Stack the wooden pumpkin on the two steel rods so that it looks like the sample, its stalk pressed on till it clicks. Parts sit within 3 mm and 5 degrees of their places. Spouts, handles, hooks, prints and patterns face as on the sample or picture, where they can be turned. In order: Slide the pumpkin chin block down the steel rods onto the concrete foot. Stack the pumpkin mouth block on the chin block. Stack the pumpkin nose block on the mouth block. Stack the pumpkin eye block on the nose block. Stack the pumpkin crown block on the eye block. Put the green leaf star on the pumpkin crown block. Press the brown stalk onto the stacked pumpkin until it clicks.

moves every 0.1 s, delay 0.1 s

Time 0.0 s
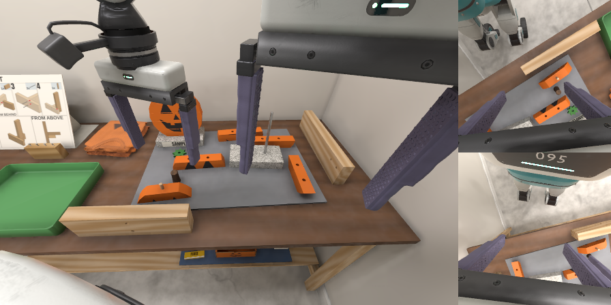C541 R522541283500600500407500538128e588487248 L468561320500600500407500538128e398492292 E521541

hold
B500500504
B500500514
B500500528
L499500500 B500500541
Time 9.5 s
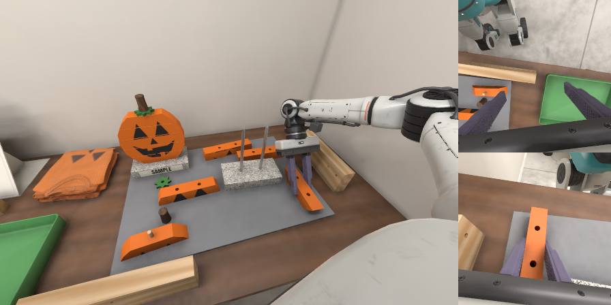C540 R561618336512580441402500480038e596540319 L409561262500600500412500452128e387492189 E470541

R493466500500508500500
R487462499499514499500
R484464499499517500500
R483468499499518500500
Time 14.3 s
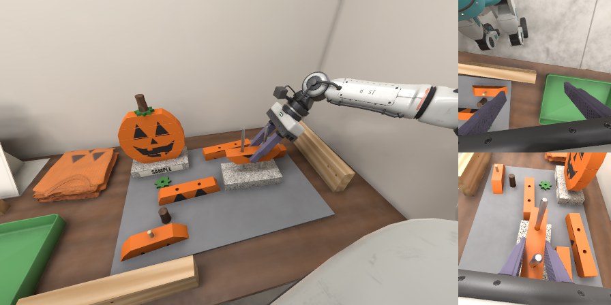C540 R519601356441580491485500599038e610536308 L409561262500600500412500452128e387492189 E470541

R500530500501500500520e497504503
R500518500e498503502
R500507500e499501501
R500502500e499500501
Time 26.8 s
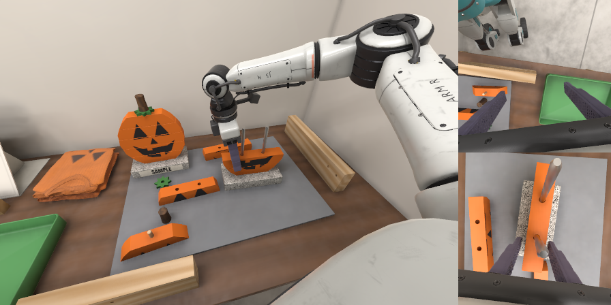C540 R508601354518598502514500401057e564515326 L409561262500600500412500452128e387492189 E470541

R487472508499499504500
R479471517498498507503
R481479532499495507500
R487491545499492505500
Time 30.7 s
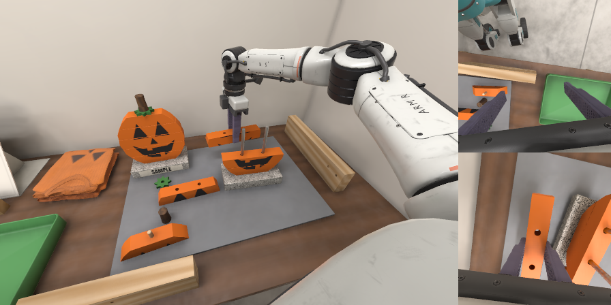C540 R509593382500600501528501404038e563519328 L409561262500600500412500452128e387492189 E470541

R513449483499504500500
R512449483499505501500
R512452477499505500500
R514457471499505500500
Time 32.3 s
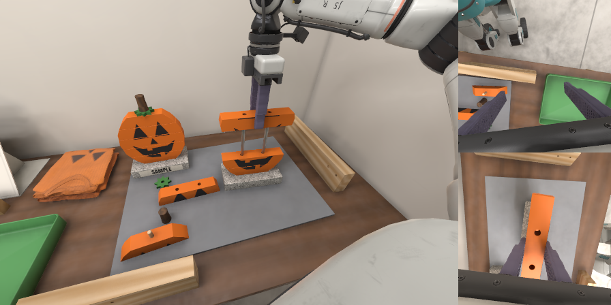C540 R521566356500600500514500401038e585509318 L409561261500600500412500452128e387492189 E470541

R500507500500500500500
R499506500
R500504500
hold
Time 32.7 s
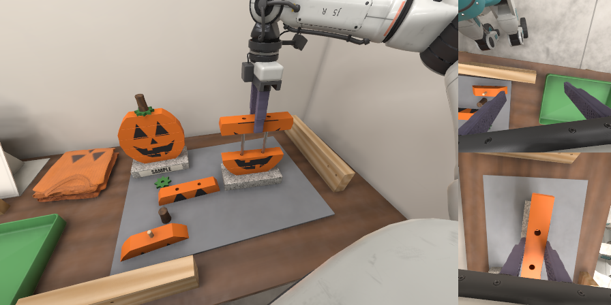C540 R521568356500600500514500401038e585509318 L409561261500600500412500452128e387492189 E470541

hold
R500507500
R500517500
R500527500
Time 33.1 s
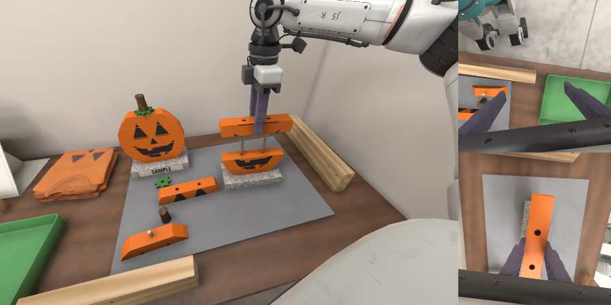C540 R521571356500600500514500401038e586509318 L409561262500600500412500452128e387492189 E470541

R500532500
R500533500
R500532500
R500526500
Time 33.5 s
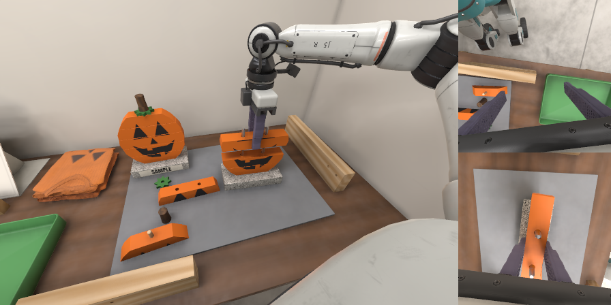C540 R521586356500600500514500401038e587515320 L409561262500600500412500452128e387492189 E470541

R500519500500500500520
R500510500
R500504499
R500502500
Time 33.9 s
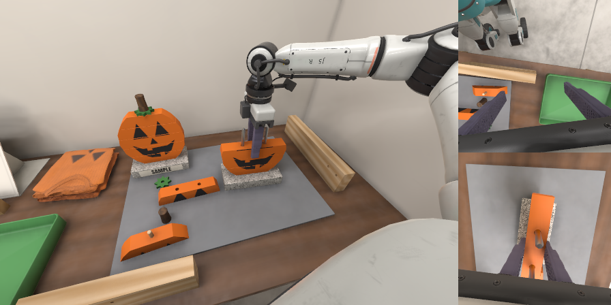C540 R521592356500600500514500401041e587517321 L409561262500600500412500452128e387492189 E470541

hold
R500500500
hold
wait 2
R499490500
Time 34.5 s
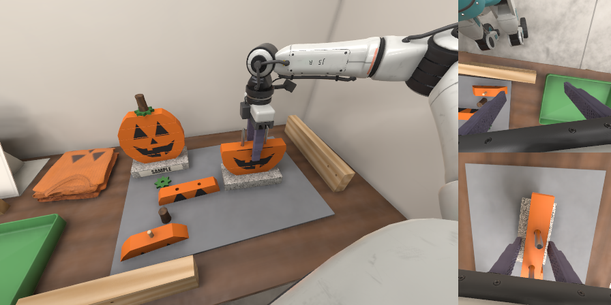C540 R521592356500600500514500401058e587518321 L409561262500600500412500452128e387492189 E470541

R496479500
R486470498e486483500
R474468496500500498503e474479503
R462473494
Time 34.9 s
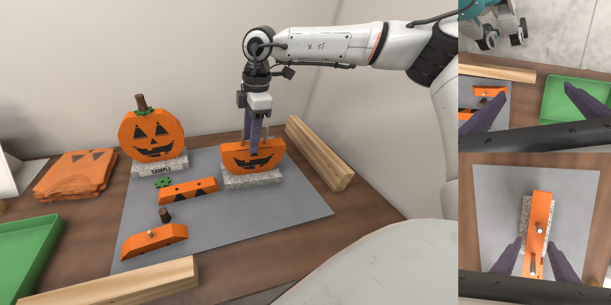C540 R515580356501600500514500401058e581512321 L409561262500600500412500452128e387492189 E470541

R454482491501501497500
R453488486501501496500
R457491478501500496500
R468497466501499495500
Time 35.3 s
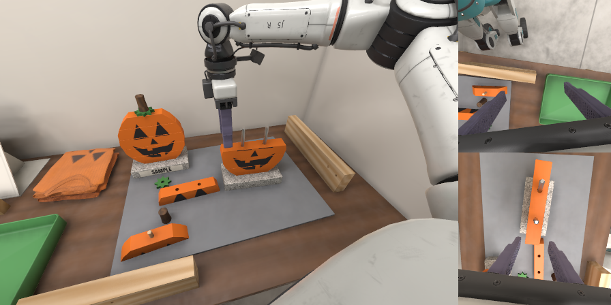C540 R496574350506600501513500401061e562506323 L409562261500600500412500452128e387492189 E470541

R479505458501499494500
R481517462501498495500
R477528473500496496500
R474537490500495497500
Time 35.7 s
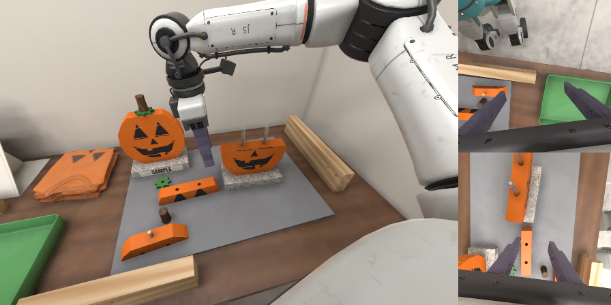C540 R485581334515599503517500401061e549505323 L409562262500600500412500452128e387492190 E470541

R472541504500494498500e465518502
R472542509500494499500e466521501
R474538510500495500500
R480529509501496501500
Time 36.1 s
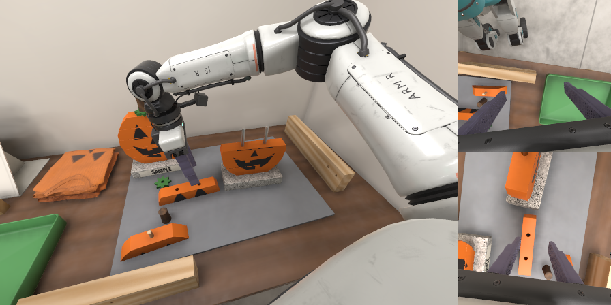C540 R475597336517598504524499403061e537511324 L409561262500600500412500452128e387492189 E470541

R487519506501497501500
R493509503
hold
hold
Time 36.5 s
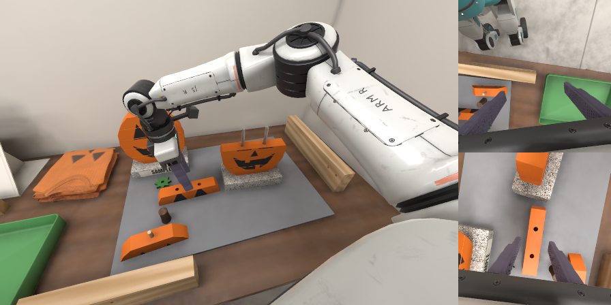C540 R470604339517598505527500404061e530518324 L409561262500600500412500452128e387492189 E470541

hold
R500500500
R500501500
R500507500
R500515500
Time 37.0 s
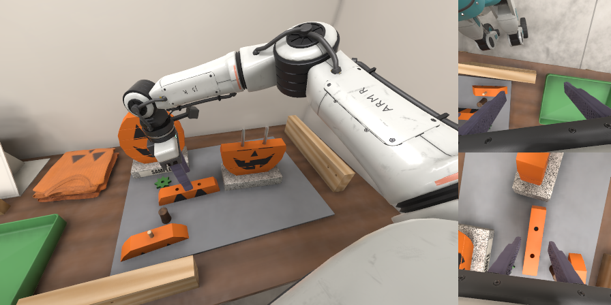C540 R470604339516599505527500404061e530518324 L409561262500600500412500452128e387492189 E470541

R500523500
R500528500
R500526500
R500521500500500500460
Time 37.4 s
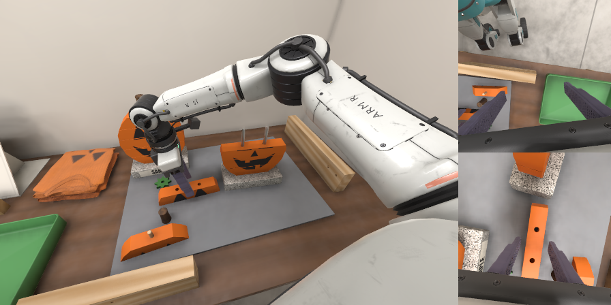C540 R470613339517598505527500404061e529522324 L409561262500600500412500452128e387492189 E470541

R500513500500500500460
R500506500500500500460
R500502500500500500460
R501501500500500500490
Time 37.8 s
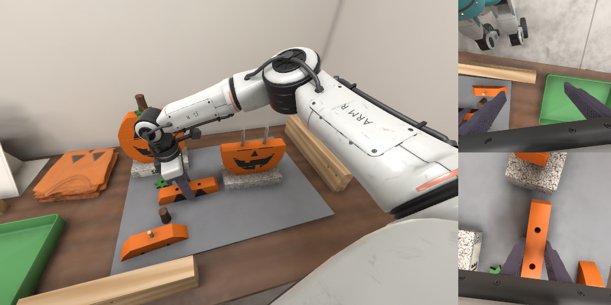C540 R470619339517598505527500404038e528526325 L409561262500600500412500452128e387492190 E470541

R501501500500500500490
R501501500500500500490
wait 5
R500491500
R499479499
R493465495500501500500
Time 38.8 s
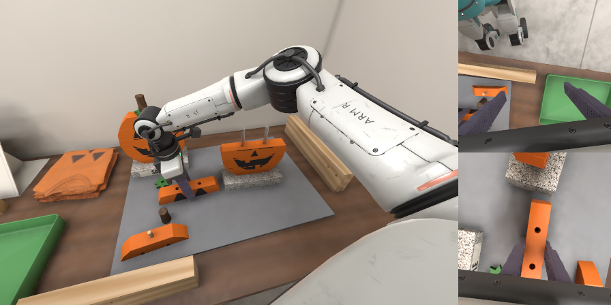C541 R470615338517598505527500404037e529524324 L409561261500600500412500452128e387492189 E470541

R489456491500503499500
R485451488500504499500
R485451487500505499500
R495452490501505498500
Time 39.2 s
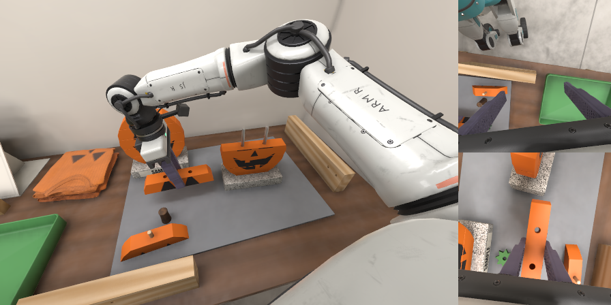C540 R465598335518598504523500403037e526517322 L409561262500600500412500452128e387492189 E470541

R508452494501505498500
R524457501
R536464507500502499500
R542469510499502498500
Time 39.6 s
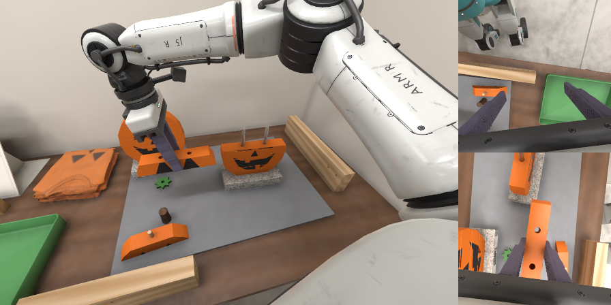C540 R473576334520598504517501401037e534505320 L409562262500600500412500452128e387492189 E470541

R543470511
R543471511500501498500e537479495
R543472512e536477491
R544475516500501499500e537486494
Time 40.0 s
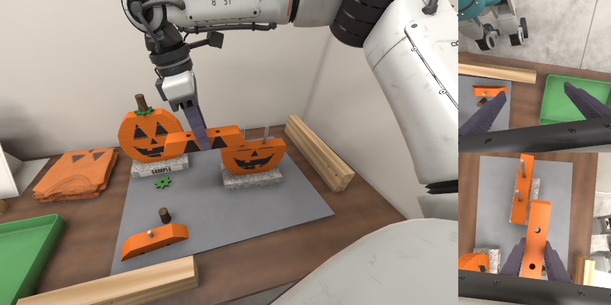C540 R492564338522598503515500401037e550496318 L409561262500600500412500452128e387492189 E470541

R544481520500501500500e538496498
R543487526500501501500e537503500
R542492529499500502500e534506500
R539497529499500502500
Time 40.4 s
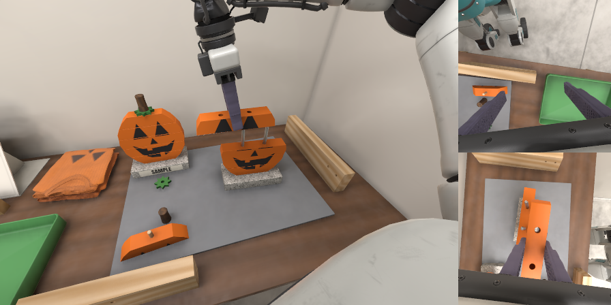C540 R511557348519598502514500401037e567496317 L409561262500600500412500452128e387492189 E470541

R534501526500500502500
R522508518
R510513509
R503510503
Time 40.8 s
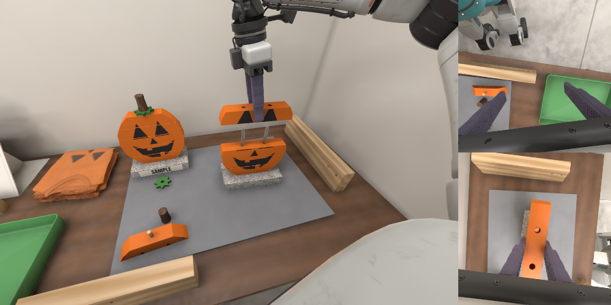C540 R522560356518598502514500401037e575500318 L409561262500600500412500452128e387492189 E470541

hold
R499500500500500501500
hold
hold
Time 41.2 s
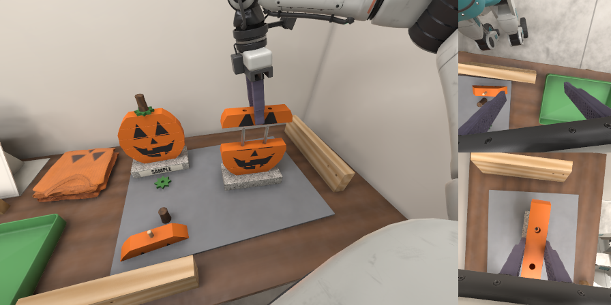C540 R522561357517599502514500401037e575501318 L409561262500600500412500452128e387492189 E470541

R500505499
R500510499
R500510499
R500508500
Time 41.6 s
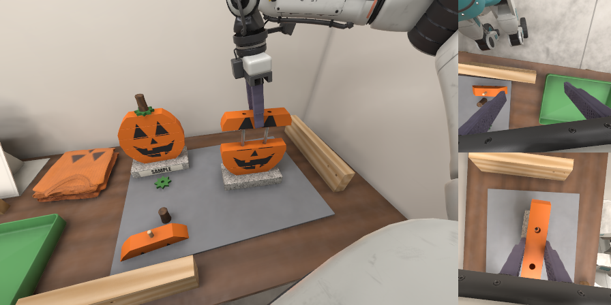C540 R522565356517599502514500401037e576502318 L409561261500600500412500452128e387492189 E470541

R500507500
R500507500
hold
hold
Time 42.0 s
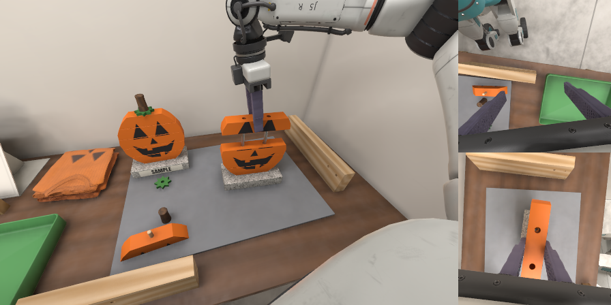C540 R522567356517599502514500401037e576503319 L409561261500600500412500452128e387492189 E470541

hold
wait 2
R500507500
R500515500
R500523500
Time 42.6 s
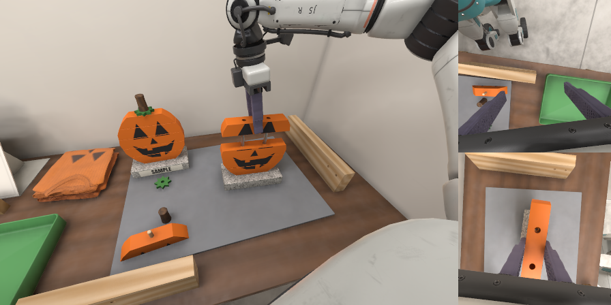C540 R522571356517599502514500401037e576504319 L409561262500600500412500452128e387492189 E470541

R500526500
R500523500
R499517500500500500520
R500510500
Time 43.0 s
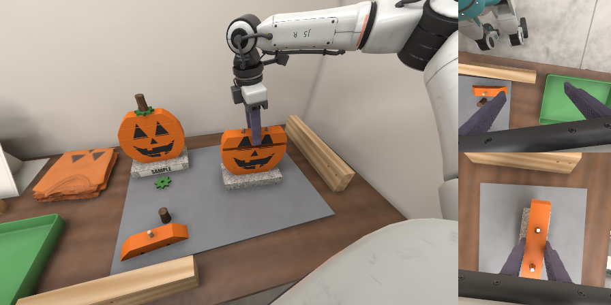C540 R522580356517598502514500401037e577508321 L409561262500600500412500452128e387492189 E470541

R500505500
hold
hold
hold
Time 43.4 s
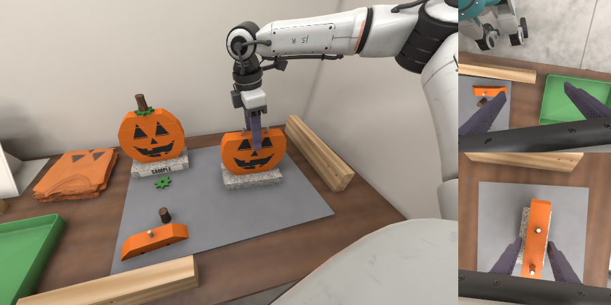C540 R522582356517599502514500401057e577508321 L409561262500600500412500452128e387492189 E470541

hold
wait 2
R499489499
R497477500500499500500e497489496
R496465501500494499500e494484494
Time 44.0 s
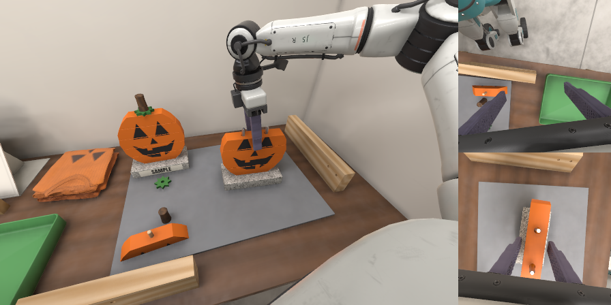C540 R522580356517599502514500401057e577508321 L409561261500600500412500452128e387492189 E470541

R497458502500488499503
R498461503501484499500
R500469504501482498500
R500472504501482498500
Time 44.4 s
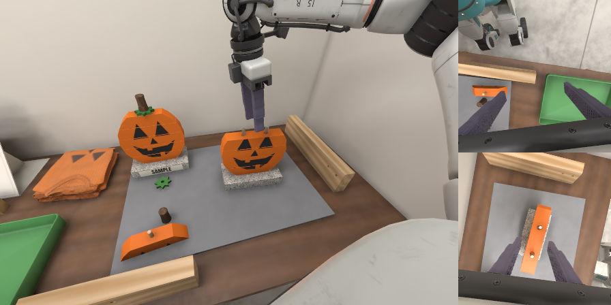C540 R520562357518598506533500406060e575501318 L409561262500600500412500452128e387492190 E470541

R500472505501482498500
R499474504501481498500
R499476503501481498500
R497479501501481499500
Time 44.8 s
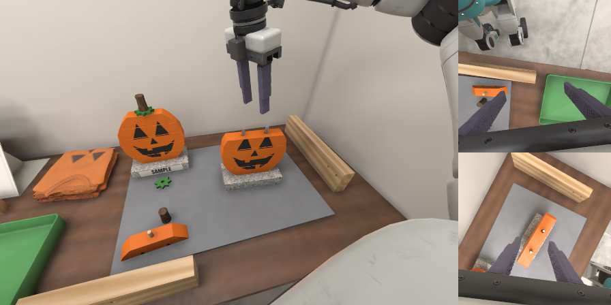C540 R520551359518598513558500419060e574497316 L409561262500600500412500452128e387492189 E470541

R496482498501481499500
R495487496501481499500
R493490494501481499500
R491494492501482499500
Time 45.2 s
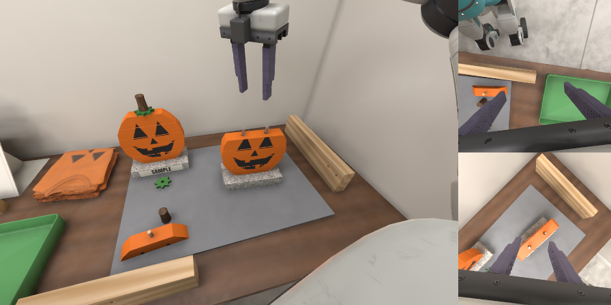C540 R518543358515597519579500439060e575496315 L409561262500600500412500452128e387492189 E470541

R490498489501482500500e505497497
R489503487501481500500e506498497
R488506485501481500500
R485510482501481500500
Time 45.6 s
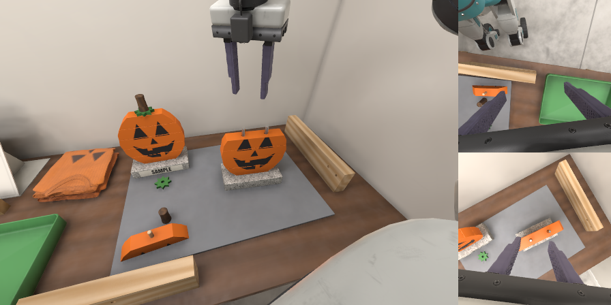C540 R513543353509597524593500464060e577496314 L409561262500600500412500452128e387492190 E470541

R484513480501481500500
R484515479501482500500
R483516478501482500500
R483518477501481500500
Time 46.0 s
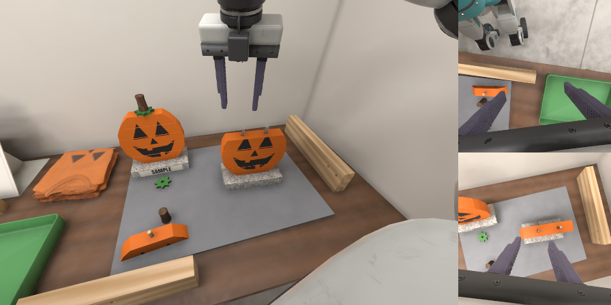C540 R506549345502596528600500491060e578497315 L409561262500600500412500452128e387492189 E470541

R483518477500481500500
R483517478500481500500
R482517478501481501500
R482517479501481501500
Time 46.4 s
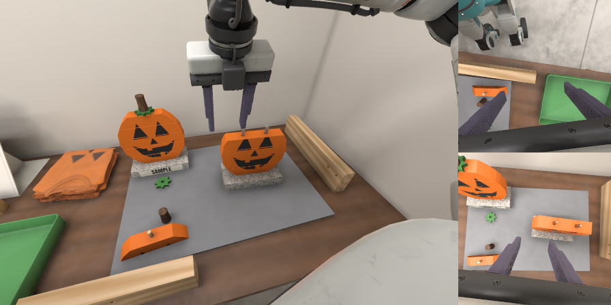C540 R499557335494595529598500520060e577500317 L409561262500600500412500452128e387492189 E470541

R482517479500481500500e495502503
R481517480500481501500
R481517480500481501500
R481518481500482501500
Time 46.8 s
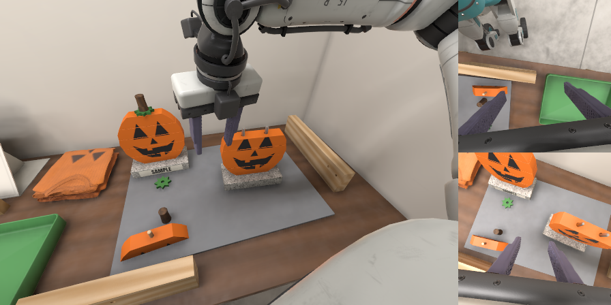C540 R490564326485595527588500547060e574501318 L409561262500600500412500452128e387492190 E470541

R481518482500482501500
R480518483500481501500
R480517483500481501500
R480517484500481501500
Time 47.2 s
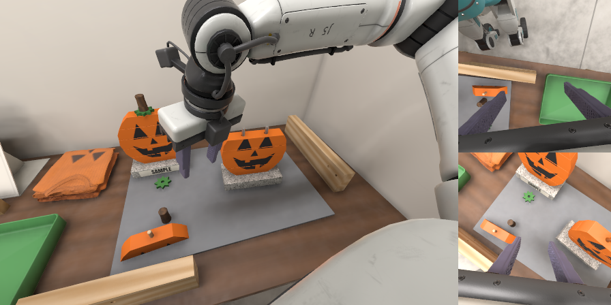C540 R482572318478595523571500570060e569504321 L409561262500600500412500452128e387492189 E470541

R479518484500481500500e486506506
R479518485500481500500
R479518486500481501500
R479518487500481501500
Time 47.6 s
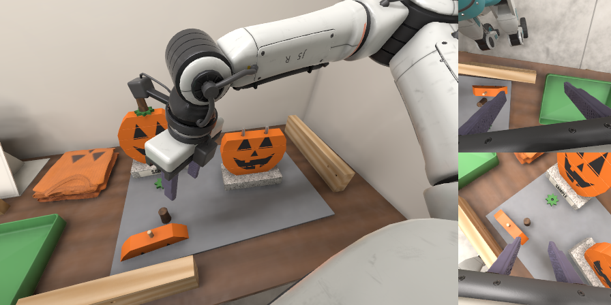C540 R473580312472595516548500588060e562508324 L409561262500600500412500452128e387492189 E470541

R479518488500481501500
R478518488500481500500
R478518488500481500500
R478518489500481501500
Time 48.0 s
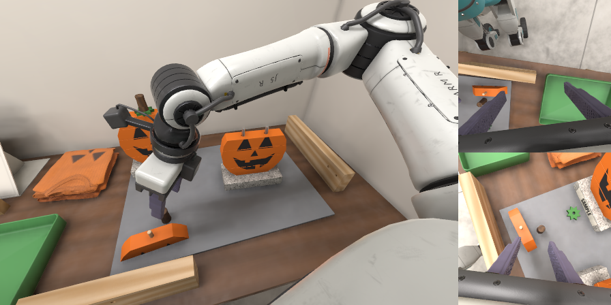C540 R463588306469595507521500598060e553514327 L409561262500600500412500452128e387492189 E470541

R479518489500482501500
R479518489500482500500e479512501
R479518488500481500500e478512500
R479518489500482501500
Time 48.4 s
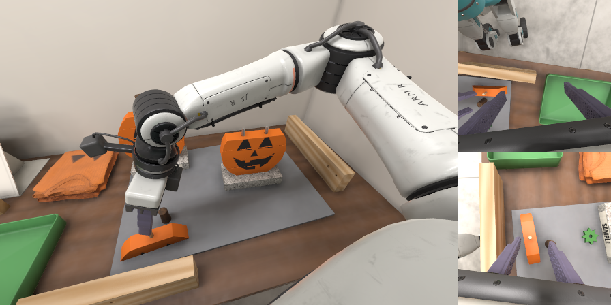C540 R453596302468595498493500600060e544520328 L409561261500600500412500452128e387492189 E470541

R481517490500483501500
R486513492500487500500
R490508494500491500500
R495504497500495501500
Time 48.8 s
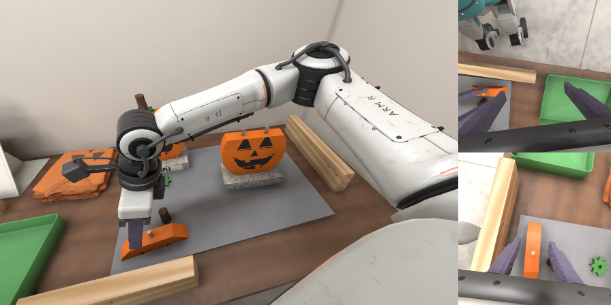C540 R446602298469595490471500596060e537525327 L409561262500600500412500452128e387492189 E470541

hold
hold
hold
R500506500
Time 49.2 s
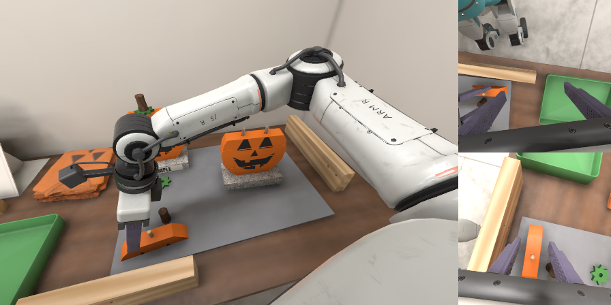C540 R445603297469594489468500595060e537526327 L409561262500600500412500452128e387492189 E470541

R500515500
R500523500
R500528500
R500526500
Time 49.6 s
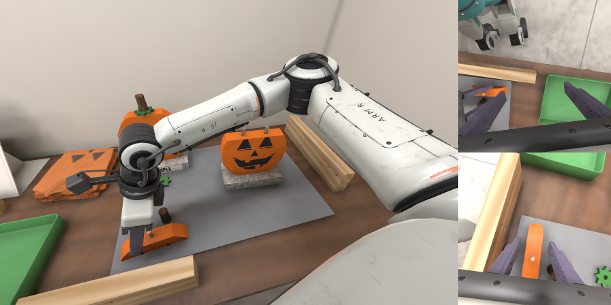C540 R445610297469594489468500595060e535530328 L409561262500600500412500452128e387492189 E470541

R500521500500500500460
R500512500500500500460
R500506501500500500460
R500502501
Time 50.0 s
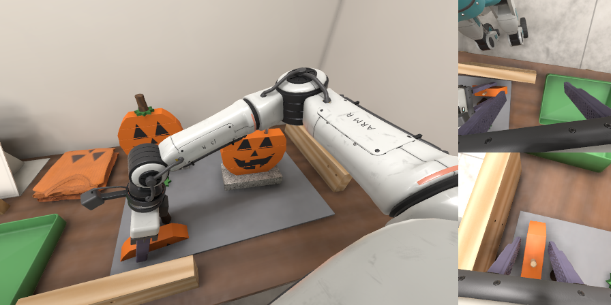C540 R445618297469594489468500595057e535534328 L409561262500600500412500452128e387492189 E470541

R500501500500500500460
R500500500500500500490
R500500500500500500490
R500500500500500500490
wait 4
R502490500
R506478501500501499500e505484500
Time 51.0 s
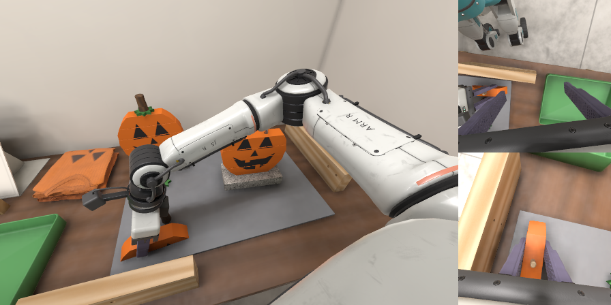C540 R445618297469594489468500595038e535534328 L409561262500600500412500452128e387492189 E470541

R516467504
R528463507500501499500
R539464510500502499500
R544467511500503498500
